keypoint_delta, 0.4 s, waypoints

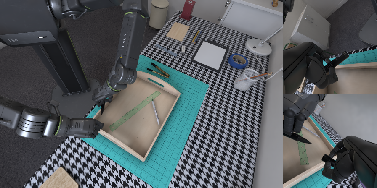R -135 555 193, 29 95 10, 95 -30 3, 4, tips 15 27 90, 15 48 92, 5 38 53, -9 36 47, -18 35 43. L -132 577 317, 1 99 -14, 100 0 6, 3, tips 15 -27 90, 15 -48 92, 5 -38 53, -9 -36 47, -18 -35 43. Camera 665, 5 84 54, 100 -6 0

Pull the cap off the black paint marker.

R477500464492497521483504510t501511495i502489493m500500500r500499500l500500500 L525489518496502508506501502t501489495i502511493m500500500r500500500l501501500
